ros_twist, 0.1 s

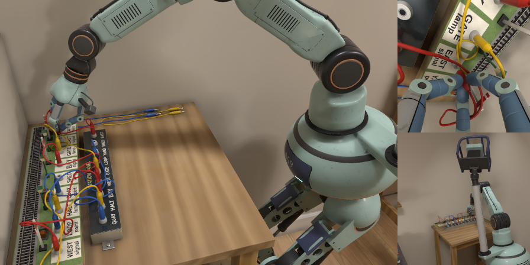R 673 -165 80, 44 -7 -89, 90 3 44, 6, tips 0 -10 145, 12 6 145, -9 4 145. Base. Camera 557 744 612, -24 -80 -55, -96 29 0

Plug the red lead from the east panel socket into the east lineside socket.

twist: {linear: {x: 0.000, y: 0.003, z: -0.006}, angular: {x: 0.00, y: 0.00, z: 0.00}}
gripper: {position: 0.000}
thumb: {thumb_x: 0.000, thumb_y: 0.000, thumb_z: 0.000}
index: {index_x: 0.000, index_y: 0.000, index_z: 0.000}
middle: {middle_x: 0.000, middle_y: 0.000, middle_z: 0.000}
cmd_vel: {linear: {x: 0.000, y: 0.000}, angular: {z: 0.00}}
